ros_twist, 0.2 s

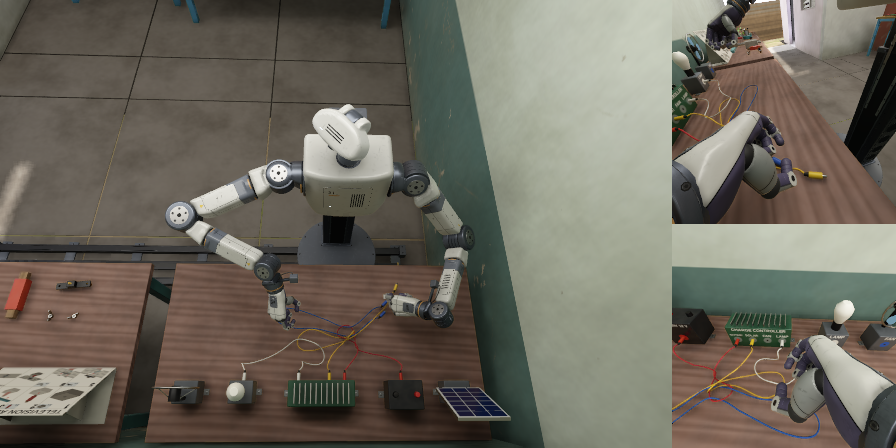R 490 -170 186, 12 54 -83, 96 -28 -4, 12, tips 17 28 106, 18 66 107, 6 44 74, -10 40 66, -21 39 60. L 386 201 80, -50 -11 -86, -3 99 -11, 11, tips 17 -29 106, 18 -65 108, 6 -43 74, -10 -40 66, -22 -39 60. Base. Camera 735 -82 1518, -41 4 -91, 1 100 4

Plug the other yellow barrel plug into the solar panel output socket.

right_twist: {linear: {x: -0.081, y: -0.081, z: 0.055}, angular: {x: 0.19, y: -0.11, z: 0.68}}
right_gripper: {position: 0.012}
right_thumb: {thumb_x: 0.000, thumb_y: 0.000, thumb_z: 0.000}
right_index: {index_x: 0.000, index_y: 0.000, index_z: 0.000}
right_middle: {middle_x: 0.000, middle_y: 0.000, middle_z: 0.000}
right_ring: {ring_x: 0.000, ring_y: 0.000, ring_z: 0.000}
right_little: {little_x: 0.000, little_y: 0.000, little_z: 0.000}
left_twist: {linear: {x: -0.030, y: 0.007, z: -0.045}, angular: {x: -0.03, y: -0.06, z: -0.68}}
left_gripper: {position: 0.011}
left_thumb: {thumb_x: 0.000, thumb_y: 0.000, thumb_z: 0.000}
left_index: {index_x: 0.000, index_y: 0.000, index_z: 0.000}
left_middle: {middle_x: 0.000, middle_y: 0.000, middle_z: 0.000}
left_ring: {ring_x: 0.000, ring_y: 0.000, ring_z: 0.000}
left_little: {little_x: 0.000, little_y: 0.000, little_z: 0.000}
cmd_vel: {linear: {x: 0.000, y: 0.000}, angular: {z: 0.00}}
